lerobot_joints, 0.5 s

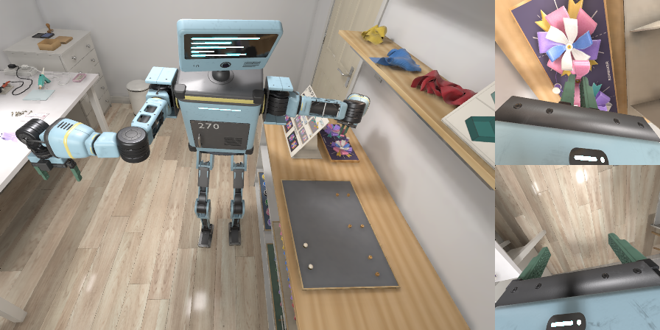R joints 108 -2 85 98 91 95 84, 376 -580 227, 0 0 -100, 0 100 0, 110. L joints 113 81 106 77 -96 -71 -6, -188 724 104, 0 -1 -100, -48 -88 1, 11. Torso joints 459. Base. Camera 1035 61 969, -72 6 -69, 1 100 8
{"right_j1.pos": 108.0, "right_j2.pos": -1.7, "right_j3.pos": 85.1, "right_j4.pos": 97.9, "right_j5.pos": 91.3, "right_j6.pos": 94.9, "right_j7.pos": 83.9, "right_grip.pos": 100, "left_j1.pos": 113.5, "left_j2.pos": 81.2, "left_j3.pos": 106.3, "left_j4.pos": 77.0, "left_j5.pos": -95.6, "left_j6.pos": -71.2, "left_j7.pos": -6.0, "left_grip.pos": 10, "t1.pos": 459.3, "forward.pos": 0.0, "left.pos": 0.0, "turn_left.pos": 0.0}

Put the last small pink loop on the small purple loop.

{"right_j1.pos": 108.0, "right_j2.pos": -1.7, "right_j3.pos": 85.1, "right_j4.pos": 97.9, "right_j5.pos": 91.3, "right_j6.pos": 94.9, "right_j7.pos": 83.9, "right_grip.pos": 100, "left_j1.pos": 115.4, "left_j2.pos": 101.7, "left_j3.pos": 106.7, "left_j4.pos": 55.9, "left_j5.pos": -102.0, "left_j6.pos": -71.5, "left_j7.pos": -10.1, "left_grip.pos": 0, "t1.pos": 459.3, "forward.pos": 0.0, "left.pos": 0.0, "turn_left.pos": 0.0}
